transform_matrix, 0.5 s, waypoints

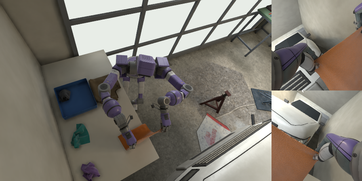R 752 -110 346, 34 26 -90, 82 39 42, 0, tips 14 36 126, 19 49 125, 2 50 127, -13 47 122. L 648 112 345, 43 0 -90, -89 -18 -42, 0, tips 13 -43 122, 20 -56 125, 4 -56 125, -13 -51 122. Base. Camera 906 -272 1469, -46 16 -87, 6 99 15
right matrix: -0.458 0.820 0.343 0.752 0.885 0.388 0.257 -0.110 0.078 0.421 -0.904 0.346; gripper: 0.000; thumb: 0.014 0.036 0.126; index: 0.019 0.049 0.125; middle: 0.002 0.050 0.127; ring: -0.013 0.047 0.122
left matrix: 0.160 -0.890 0.427 0.648 -0.984 -0.177 0.001 0.112 0.075 -0.420 -0.904 0.345; gripper: 0.000; thumb: 0.013 -0.043 0.122; index: 0.020 -0.056 0.125; middle: 0.004 -0.056 0.125; ring: -0.013 -0.051 0.122
base: 0.000 0.000 0.000

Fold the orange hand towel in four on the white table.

right matrix: -0.457 0.819 0.347 0.789 0.886 0.386 0.255 -0.093 0.075 0.424 -0.902 0.298; thumb: 0.018 0.068 0.112; index: 0.019 0.033 0.119; middle: 0.005 0.039 0.121
left matrix: 0.159 -0.889 0.430 0.685 -0.984 -0.177 -0.001 0.129 0.077 -0.423 -0.903 0.296; thumb: 0.018 -0.061 0.114; index: 0.020 -0.042 0.119; middle: 0.004 -0.050 0.122
